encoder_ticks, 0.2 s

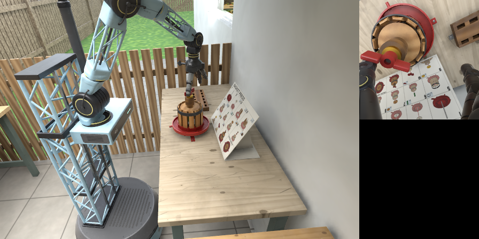R joints 6 26 50 110 -24 55 -15, 548 327 275, 0 1 -100, 33 94 1, 152, tips 0 -91 177, 30 124 157, 0 90 178, -30 122 159. Torso joints 508. Base. Camera 641 -891 829, -14 83 -54, 99 12 -6
2117,2343,2617,3302,1775,2670,1874,152,0,-91,177,30,124,157,0,90,178,-30,122,159,508,0,0,2048

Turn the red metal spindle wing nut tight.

2089,2334,2619,3315,1782,2667,1905,152,0,-93,176,30,125,157,0,90,178,-30,126,156,508,0,0,2048
